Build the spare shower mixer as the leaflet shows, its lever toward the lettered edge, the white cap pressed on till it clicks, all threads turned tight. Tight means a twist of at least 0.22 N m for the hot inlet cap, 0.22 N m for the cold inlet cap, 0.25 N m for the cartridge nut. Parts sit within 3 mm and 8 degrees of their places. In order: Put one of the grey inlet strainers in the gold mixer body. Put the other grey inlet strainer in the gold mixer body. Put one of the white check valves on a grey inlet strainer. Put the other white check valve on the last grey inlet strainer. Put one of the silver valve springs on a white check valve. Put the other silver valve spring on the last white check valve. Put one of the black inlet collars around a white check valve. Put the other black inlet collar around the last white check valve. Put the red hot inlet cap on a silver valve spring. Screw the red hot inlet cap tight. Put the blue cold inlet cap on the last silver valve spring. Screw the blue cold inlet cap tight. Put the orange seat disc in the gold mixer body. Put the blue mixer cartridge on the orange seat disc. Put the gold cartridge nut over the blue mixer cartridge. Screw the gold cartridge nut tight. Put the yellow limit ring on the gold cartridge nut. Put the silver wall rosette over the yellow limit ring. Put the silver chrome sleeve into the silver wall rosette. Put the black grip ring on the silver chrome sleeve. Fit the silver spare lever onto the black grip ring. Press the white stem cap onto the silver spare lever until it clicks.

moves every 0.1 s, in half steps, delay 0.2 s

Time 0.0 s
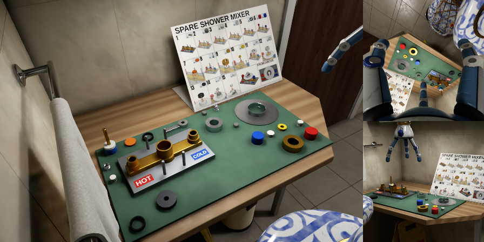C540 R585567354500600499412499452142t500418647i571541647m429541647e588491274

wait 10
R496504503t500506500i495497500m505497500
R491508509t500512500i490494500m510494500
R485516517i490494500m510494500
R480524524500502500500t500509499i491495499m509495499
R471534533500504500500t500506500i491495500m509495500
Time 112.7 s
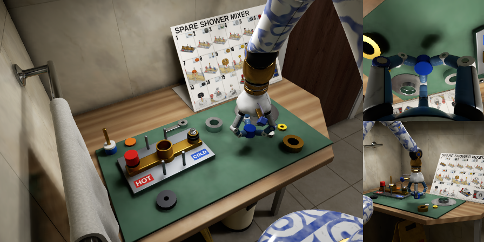C540 R540631389500600500410500543029t500477632i520511632m481511632e544509334

R450480498500404500500
R452480499499402502500
R454482498500402500500
R453482497500404500500
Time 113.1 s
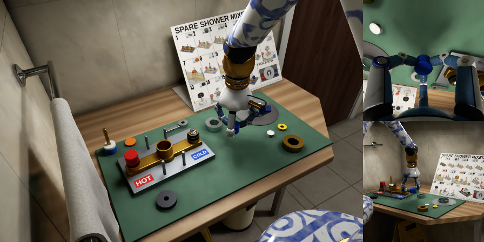C540 R528626389500600500404500472029t500477632i520511632m481511632e545507333

R451480496500404500500
R450480498500404500500
R442478496500404500500
R437478497500410500500e489506504
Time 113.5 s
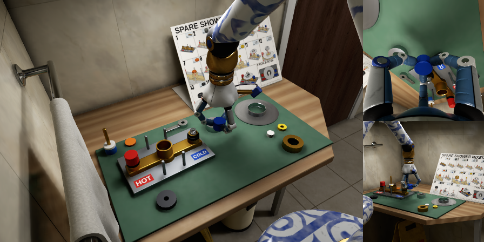C540 R517622388500600500447500415029t500477632i520511632m481511632e547507333

R437484497502430501500
R444494496502454501500m509494495
R463506498500476500500
R482514500499490502500
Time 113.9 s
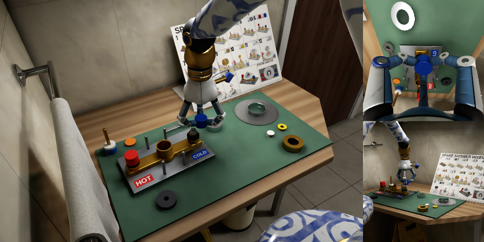C540 R504618387500600501503501400029t500477632i520511632m481511632e545508334

R496512500
hold
hold
hold
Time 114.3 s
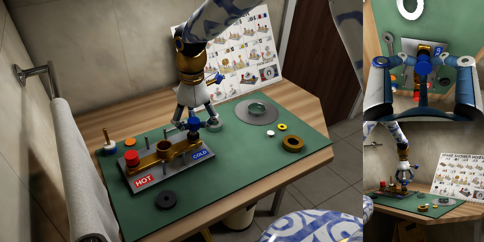C540 R501620387500600500511500401029t500477632i520511632m481511632e543510336

R500500500
R498504499
R498508499
R499510497
R499508497
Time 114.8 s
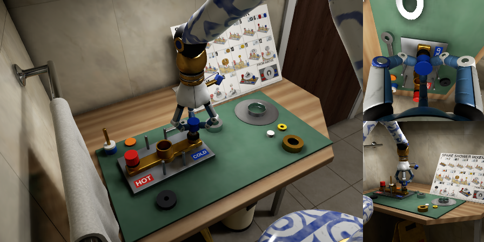C540 R500621387500600500511500401029t500477632i520511632m481511632e543510336

R496508498
R498508499
R498510499
R500510500
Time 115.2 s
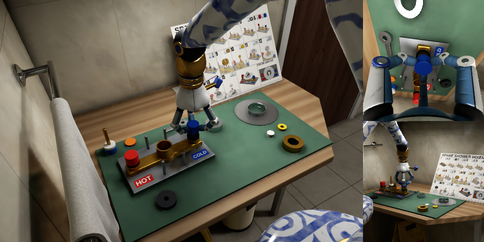C540 R500623387500600500511500401029t500477632i520511632m481511632e542511337

R500510500
R500508500
R500508500
R500506500
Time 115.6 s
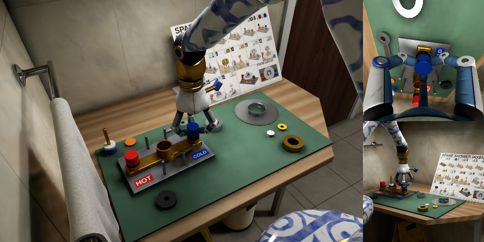C540 R500625387500600500511500401029t500477632i520510632m481511632e542512338

hold
hold
R500504500500526500500
R498504499500556500500
R499502497500584500500
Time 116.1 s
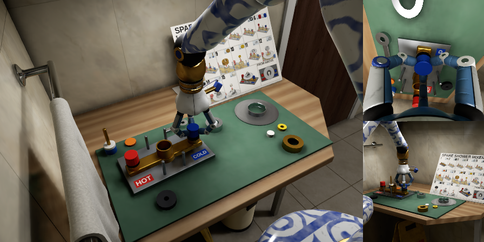C540 R500626387500600500511500401029t500477632i520510632m480510632e542513338

R499502497500604500500
R501504498499612502500
R501504498499614502500
R499504497497614501500
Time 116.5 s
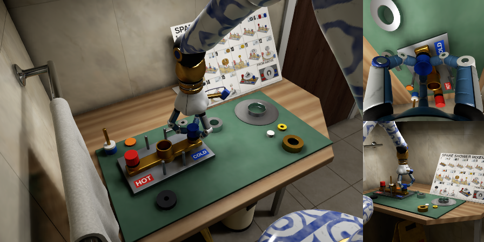C540 R500626387500600501456501410029t500477632i520510631m481510632e538512335

R499504497497614501500
R499504497500614500500e463504480
R499504497500614500500
R499504497499614502500
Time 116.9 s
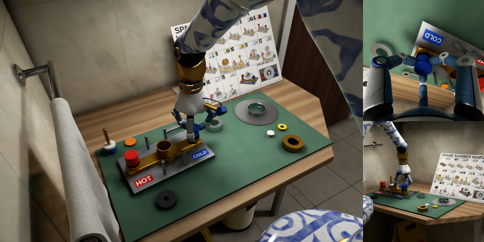C540 R500626387500600500404500473029t500477631i520510631m481510632e532512332

R499504497499614502500i490497495m509493494
R500504496497614501500
R500504496499614502500
R499504497500614500500e464512478
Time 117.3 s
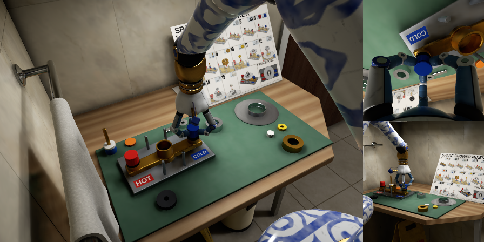C540 R500626387500600501416500554029t500477631i519510631m480511632e526513328

R499504497500614500500
R499504497499612502500
R500504496499612502500
R500504496500614500500
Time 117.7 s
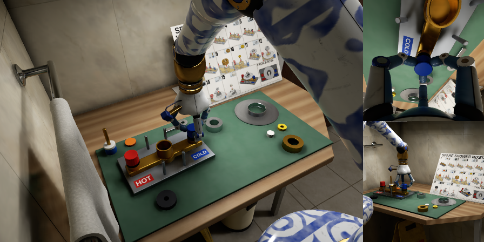C540 R500626387500600501484499599029t500478631i519511631m480511632e519515324

R498504495500614500500
R498504495499614502500i491494495e463520480
R498504495499614502500
R498504495500614500500
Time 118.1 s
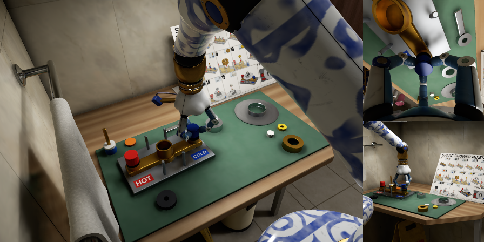C540 R500626387500600501562499578029t500478631i519511631m480511631e513517321

R498504495500610500500
R497504496500600500500
R497506496499586502500t500504498i491497496m506494497
R497504496499556502500t500502499i497499499m502498499
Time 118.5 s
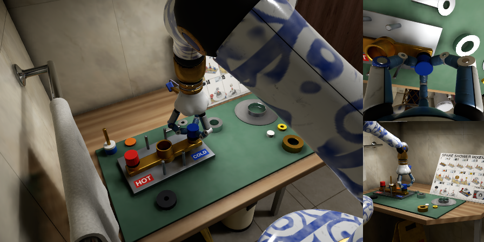C540 R500626387500600501600500507029t500478631i521510632m481511631e507522317

R497504496498520499500t500499500i500501500m499500500
R497504496499474497500t500499500i501501500m499501500
R499504497500434500500t500498500i501501500m498501500e511492505
R499502497500408500500t500498500i501500500m498501500
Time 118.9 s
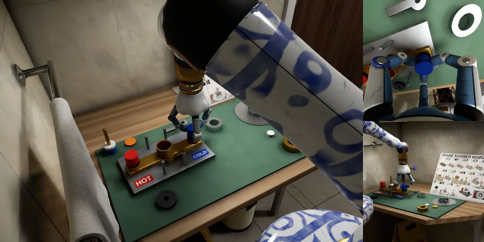C540 R500626387500600500594500466030t500477631i522511632m481511631e504524316

R498500499500394500500t500495500i503500500m496502500
R498498499500388500500t500497500
R500498500500388500500i502500499
R502498501500388500500t500499500
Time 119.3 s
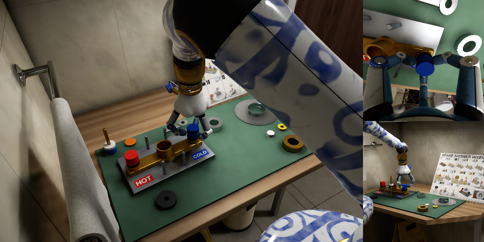C540 R500627387500600500596500527036t500474631i524513632m479512631e508521318

R501498503500390500500t500499501i500501501m499501501
R502498501500390500500m498501501
R500498500500388500500t500499501i500501501e524488514
R500498500500388500500i500501500
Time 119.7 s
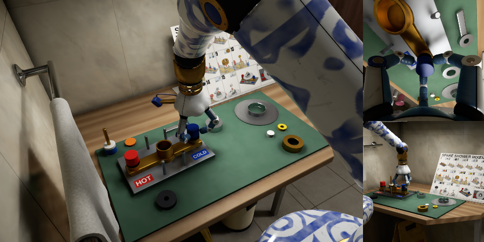C540 R500627387500600500544500590040t500472631i526513631m476514631e515517321

R500500500501390498500
R502500501501390498500
R502498501500388500500
R500498500500388500500
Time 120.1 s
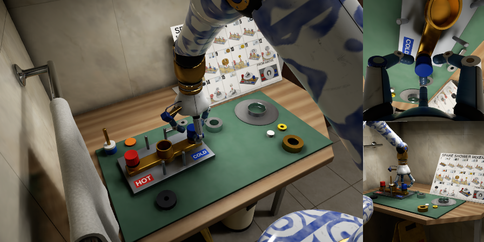C540 R500626387500600501463500593043t500471632i526514632m475514632e520514325

R500498500500388500500
R500498500501388498500
R502498501501390498500
R500500500499390497500
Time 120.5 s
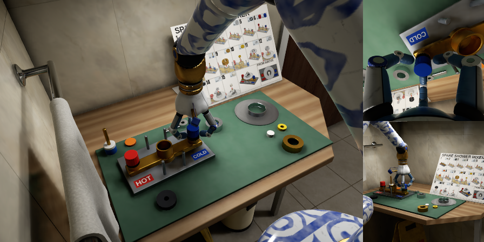C540 R500626386500600500406500534043t500471632i526515632m475514632e527512329

R499500502498390499500e522500515
R500500500500388500500
R501500498500388500500
R502498501501388498500
